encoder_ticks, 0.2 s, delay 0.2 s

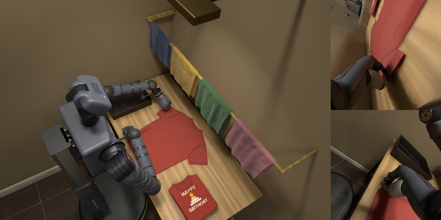R joints 21 14 -74 111 28 -66 -6, 250 121 816, 0 0 -100, 9 100 0, 0, tips 14 50 120, 22 56 125, 5 56 126, -12 50 121, -28 52 109. L joints 35 29 -37 67 79 -59 -98, 613 190 814, 43 -4 -90, 8 100 0, 0, tips 16 -40 123, 17 -54 124, 7 -45 63, -10 -43 56, -22 -42 51. Torso joints 761. Base. Camera -44 -658 2248, 36 47 -81, 83 -56 4
2284,2203,1203,3315,2370,1299,1975,0,14,50,120,22,56,125,5,56,126,-12,50,121,-28,52,109,2451,2381,1632,2812,2944,1372,932,0,16,-40,123,17,-54,124,7,-45,63,-10,-43,56,-22,-42,51,761,0,0,2048

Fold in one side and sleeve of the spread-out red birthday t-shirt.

2284,2203,1202,3309,2372,1301,1973,0,21,76,102,19,33,114,4,44,120,-12,50,122,-28,52,109,2453,2378,1630,2803,2944,1373,927,0,21,-76,102,24,-20,102,6,-45,63,-11,-43,56,-21,-41,52,760,0,0,2048
